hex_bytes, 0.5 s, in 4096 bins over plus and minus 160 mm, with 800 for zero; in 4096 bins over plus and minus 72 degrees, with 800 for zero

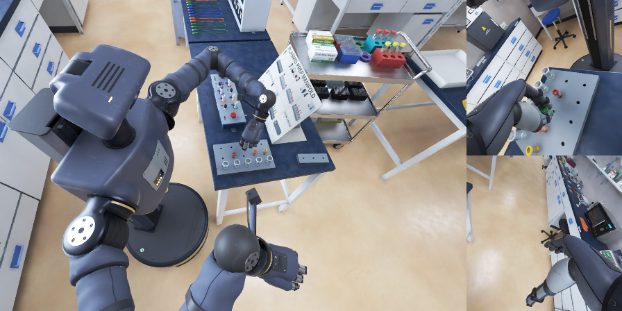R 144 554 37, 0 100 0, 98 0 -18, 96, tips 15 -12 123, 21 106 124, 4 106 125, -13 107 122, -28 104 102. L 127 776 517, 0 100 0, 44 0 90, 4, tips 15 -37 124, 24 -55 125, 6 -58 125, -9 -40 60, -21 -40 55. Base. Camera 1663, 8 86 51, 100 -9 0

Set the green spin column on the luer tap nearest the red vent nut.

800800800800800800000800800800800800800800800800800800800800800800AF4C725CD7F9804575FFF8008008008008008008008008007FB7F07E17F87ED7D9800800800
